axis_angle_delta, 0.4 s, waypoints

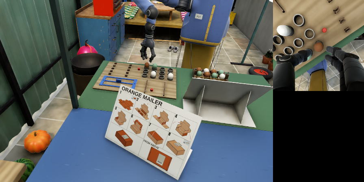R 644 -334 922, 0 1 -100, -43 -90 -1, 44, tips 0 -34 177, 15 33 178, -15 32 178. Base. Camera 1977 147 1604, -75 -32 -59, -42 91 3

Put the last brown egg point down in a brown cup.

position: 0.2 0.1 -4.2; gripper: 4.4; thumb: 0.0 0.0 0.0; index: 0.0 0.1 0.0; middle: 0.0 0.0 0.0
base: 0.0 0.0 0.0
